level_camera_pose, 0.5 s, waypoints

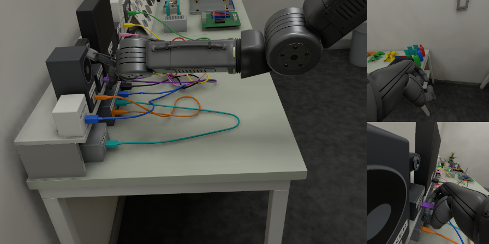R -211 423 781, -56 81 19, 9 -17 98, 1, tips 13 30 90, 15 48 92, 5 38 52, -9 37 47, -18 36 43. L 270 275 -77, -25 87 43, 86 0 51, 4, tips 15 -27 91, 15 -51 92, 6 -36 62, -8 -34 56, -18 -33 50. Base. Camera 1317, -4 58 82, 100 6 0
R447606445444581519509483598001t500500500i500500500m500500500r500500500l500500500 L567569231475587543586500551004t500500500i500500500m500500500r500500500l500500500 B500500500

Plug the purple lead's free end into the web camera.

R447604445443580516509487599000t506524482i506476480 L567569231475587543586499551004
